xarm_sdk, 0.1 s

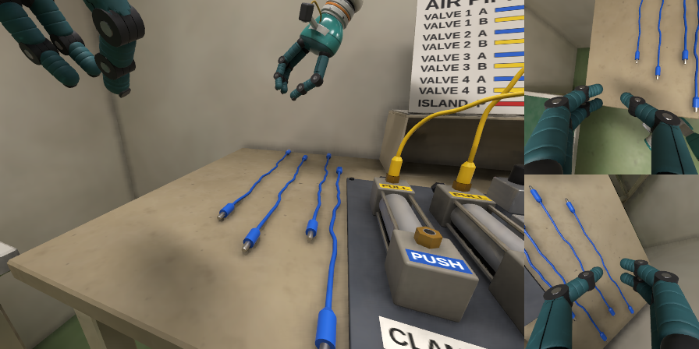R 614 -305 215, 25 47 -84, 88 25 41, 24, tips 0 -21 146, 12 20 147, -12 20 146. L 420 6 218, 51 -12 -85, -65 -71 -29, 24, tips 0 21 145, 12 -20 147, -12 -20 147. Base. Head -25 20. Camera 186 -39 195, 85 -40 -34, -42 -91 0
right.set_servo_cartesian([614.5, -305.1, 215.4, 154.3, -20.7, 115.6])
right.set_gripper_position(162)
right.move_thumb(0.0, -21.0, 145.5)
right.move_index(11.5, 20.2, 146.9)
right.move_middle(-11.5, 20.0, 146.3)
left.set_servo_cartesian([419.6, 6.2, 218.4, -161.2, -25.8, -50.9])
left.set_gripper_position(165)
left.move_thumb(0.0, 21.3, 145.3)
left.move_index(11.5, -20.3, 146.7)
left.move_middle(-11.5, -20.2, 146.6)
base.move(0.0, 0.0, 0.0)
head.move(-24.9, 19.9)

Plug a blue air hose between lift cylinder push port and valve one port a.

right.set_servo_cartesian([606.3, -338.8, 191.5, 159.5, -15.6, 119.5])
right.move_thumb(0.0, -20.9, 145.5)
right.move_index(11.5, 20.1, 146.9)
right.move_middle(-11.5, 19.9, 146.4)
left.set_servo_cartesian([389.0, -31.0, 193.2, -165.9, -20.6, -48.6])
left.move_index(11.5, -20.4, 146.4)
left.move_middle(-11.5, -20.1, 146.6)
